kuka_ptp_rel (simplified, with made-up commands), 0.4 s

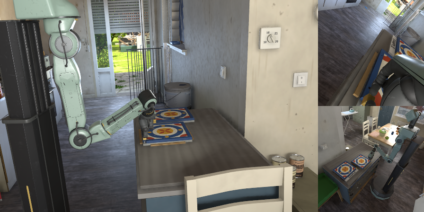R joints -15 -4 125 40 -111 -67, 353 203 61, 1 0 -100, -18 98 -1, 3, tips 22 40 129, 24 70 131, 8 54 76, -14 51 68. Torso joints 701. Base. Camera 560 -1166 617, -9 96 -27, 100 8 -5

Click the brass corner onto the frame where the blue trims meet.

PTP_REL {A1 0.19, A2 -0.50, A3 -0.14, A4 -0.07, A5 0.68, A6 0.46}
GRIP(0.0)
